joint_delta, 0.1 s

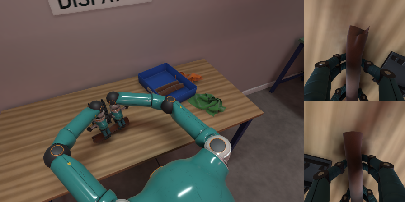R joints 110 27 -66 61 85 -96 -131, 588 8 44, 1 -1 -100, -99 -15 -1, 25, tips 0 -21 145, 12 20 147, -12 22 147. L joints 118 49 -90 80 -76 81 64, 574 109 43, 0 0 -100, 99 16 -1, 23, tips 0 19 145, 12 -21 147, -12 -21 147. Torso joints 410. Base. Camera -94 229 977, 57 -39 -72, -56 -83 1

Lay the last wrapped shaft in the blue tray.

R506502504501504492502485t500534482i500473488m500471488 L508503504501505510501485t500469484i500527488m500527488 B500500500
